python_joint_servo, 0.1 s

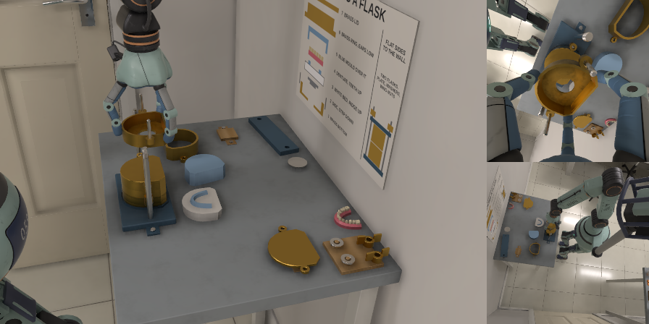R joints -9 4 134 -1 34 9, 310 50 169, 1 1 -100, 100 1 1, 92, tips 0 -55 147, 46 27 147, -46 27 147. Torso joints 280. Base. Camera 245 -788 605, 24 82 -53, 96 -27 3
arm.servo_j([-0.153, 0.071, 2.346, -0.026, 0.585, 0.159])
arm.gripper.move(0.092)
arm.move_thumb(0.000, -0.055, 0.147)
arm.move_index(0.046, 0.027, 0.147)
arm.move_middle(-0.046, 0.027, 0.147)
torso.move(0.280)
base.move(0.000, 0.000, 0.000)

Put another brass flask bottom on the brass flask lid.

arm.servo_j([-0.161, 0.144, 2.412, -0.044, 0.450, 0.185])
arm.gripper.move(0.077)
arm.move_thumb(0.000, -0.034, 0.145)
arm.move_index(0.020, 0.011, 0.142)
arm.move_middle(-0.019, 0.011, 0.141)
